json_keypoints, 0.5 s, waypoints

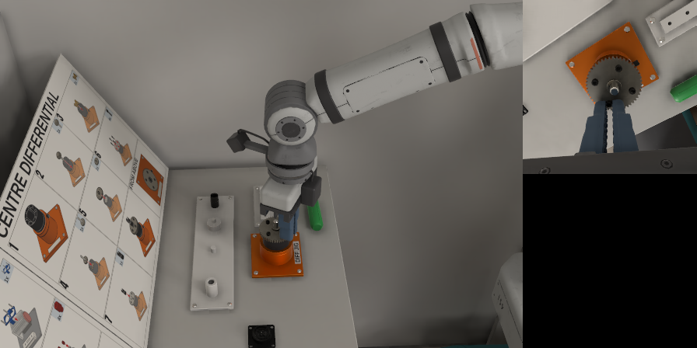R 563 -19 79, 0 0 -100, -42 -91 0, 5. Base. Camera 595 675 794, 1 -76 -65, -100 0 -2
{"arm": {"points": [562.2, -19.3, 198.5, 568.1, -7.5, 78.6, 557.4, -30.7, 78.5]}, "base": [0.0, 0.0, 0.000]}

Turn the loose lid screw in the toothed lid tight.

{"arm": {"points": [568.5, -15.7, 198.2, 579.2, -15.1, 78.3, 559.0, -15.3, 78.2]}}
